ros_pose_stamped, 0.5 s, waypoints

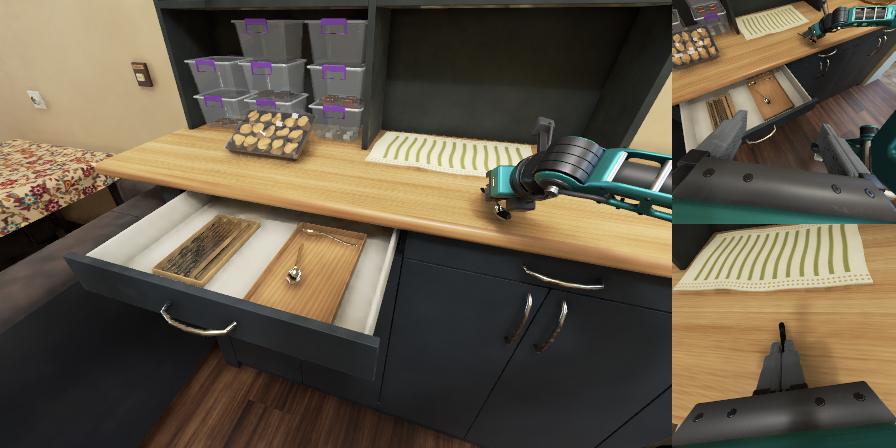R 451 -563 950, 67 -40 -63, -52 -86 0, 5. L 383 95 1194, 22 -75 -63, -97 -17 -14, 94. Camera 119 -40 1242, 74 -37 -57, -45 -89 0
right_pose: {position: {x: 0.4514, y: -0.5628, z: 0.9504}, orientation: {x: 0.869, y: -0.242, z: 0.417, w: 0.115}}
right_gripper: {position: 0.0052}
left_pose: {position: {x: 0.3826, y: 0.0953, z: 1.1939}, orientation: {x: 0.671, y: -0.603, z: 0.369, w: 0.225}}
left_gripper: {position: 0.0940}

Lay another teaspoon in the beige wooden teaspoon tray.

right_pose: {position: {x: 0.4569, y: -0.4838, z: 0.9735}, orientation: {x: 0.872, y: -0.236, z: 0.414, w: 0.111}}
right_gripper: {position: 0.0000}
left_pose: {position: {x: 0.3826, y: 0.0954, z: 1.1939}, orientation: {x: 0.671, y: -0.603, z: 0.369, w: 0.225}}
